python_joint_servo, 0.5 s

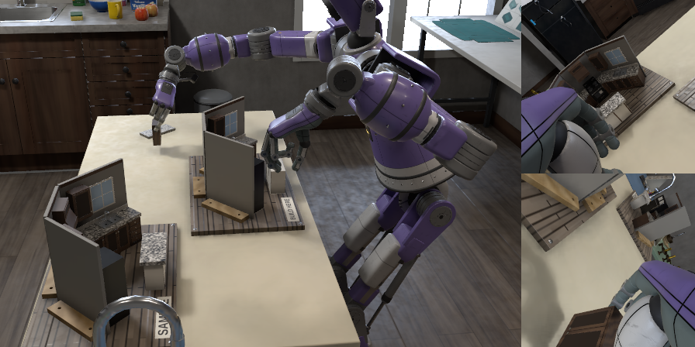R joints 104 49 -88 52 130 -61 -109, 641 -315 92, 42 0 -91, 0 100 0, 34, tips 15 13 124, 15 80 125, 6 45 63, -10 44 55. L joints 143 108 -86 121 96 -84 4, 345 430 287, 0 0 -100, -98 17 0, 21, tips 14 -29 124, 24 -65 125, 7 -65 126, -10 -40 66. Torso joints 440. Base. Camera 540 1555 831, -11 -89 -44, -99 12 1
right.servo_j([1.824, 0.847, -1.543, 0.907, 2.265, -1.062, -1.907])
right.gripper.move(0.034)
right.move_thumb(0.015, 0.013, 0.124)
right.move_index(0.015, 0.080, 0.125)
right.move_middle(0.006, 0.045, 0.063)
right.move_ring(-0.010, 0.044, 0.055)
left.servo_j([2.492, 1.889, -1.502, 2.113, 1.673, -1.459, 0.074])
left.gripper.move(0.021)
left.move_thumb(0.014, -0.029, 0.124)
left.move_index(0.024, -0.065, 0.125)
left.move_middle(0.007, -0.065, 0.126)
left.move_ring(-0.010, -0.040, 0.066)
torso.move(0.440)
base.move(0.000, 0.000, 0.000)

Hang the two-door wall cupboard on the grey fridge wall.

right.servo_j([1.993, 0.904, -1.571, 1.073, 2.245, -1.156, -1.781])
right.gripper.move(0.019)
right.move_thumb(0.016, 0.036, 0.120)
right.move_index(0.017, 0.058, 0.121)
left.servo_j([2.492, 1.890, -1.502, 2.112, 1.674, -1.459, 0.073])
left.move_thumb(0.015, -0.028, 0.124)
left.move_ring(-0.010, -0.040, 0.065)
